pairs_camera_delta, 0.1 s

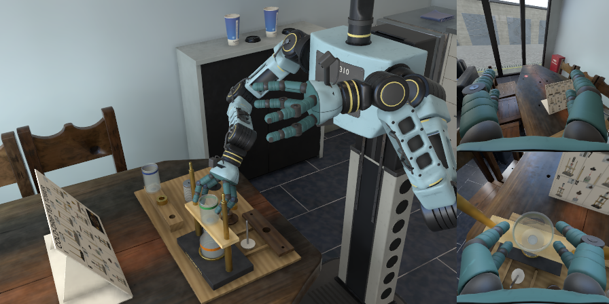R -52 155 1277, -42 90 -9, -76 -30 57, 69, tips 19 -43 131, 19 43 131, -19 43 131, -19 -43 131. L 69 -76 797, -99 16 -3, -11 -53 84, 112, tips 19 66 131, 19 -66 131, -19 -66 131, -19 66 131. Base. Camera 992, -6 -86 -51

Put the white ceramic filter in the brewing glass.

R: position x=+18 y=-32 z=+4 grip=+1 thumb thumb_x=+0 thumb_y=+0 thumb_z=+0 index index_x=+0 index_y=+1 index_z=+0 middle middle_x=+0 middle_y=+0 middle_z=+0 ring ring_x=+0 ring_y=-1 ring_z=+0 | L: position x=+0 y=+0 z=+0 index index_x=+0 index_y=+0 index_z=+0 | base forward=+0 left=+0 turn_left=+0.0
